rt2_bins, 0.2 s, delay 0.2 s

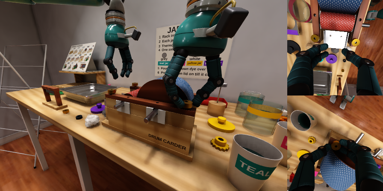R 414 67 1011, -2 5 -100, -50 87 5, 20, tips 0 -19 145, 12 19 147, -12 18 146. L 475 306 1049, 2 -1 -100, -100 -5 -2, 34, tips 0 26 145, 12 -25 146, -12 -25 146. Base. Head 30 17. Camera 189 46 1083, 83 47 -30, 50 -87 0

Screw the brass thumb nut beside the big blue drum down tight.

0 127 128 128 129 129 134 198 128 128 128 128 128 128 128 128 128 128 128 128 128 128 128 187 128 128 128 128 128 128 128 128 128 128 128 128 128 128
